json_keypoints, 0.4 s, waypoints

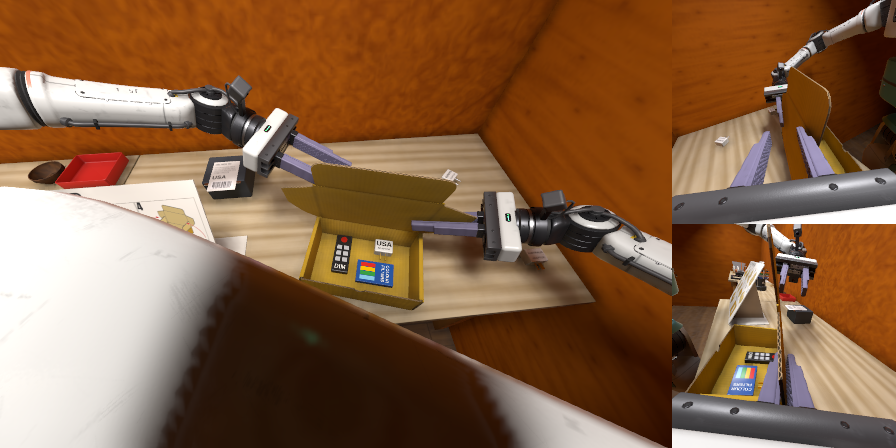R 445 -24 942, -12 93 -34, 99 13 1, 9. L 424 149 1029, 11 -94 -33, -99 -12 0, 44. Base. Head 24 57. Camera 134 28 1343, 49 22 -84, 41 -91 0
{"right": {"points": [459.3, -136.3, 983.1, 430.8, -26.3, 942.0, 459.3, -22.6, 942.2]}, "left": {"points": [410.7, 261.7, 1068.3, 392.2, 145.4, 1029.0, 455.6, 152.9, 1028.9]}, "base": [0.0, 0.0, 0.000], "head": [0.421, 1.000]}

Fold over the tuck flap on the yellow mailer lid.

{"right": {"points": [459.6, -136.2, 984.7, 436.8, -25.3, 943.7, 457.2, -23.0, 943.7]}, "left": {"points": [410.1, 260.3, 1061.1, 403.7, 146.0, 1020.5, 440.7, 150.1, 1020.4]}, "base": [-0.3, 0.0, 0.000]}
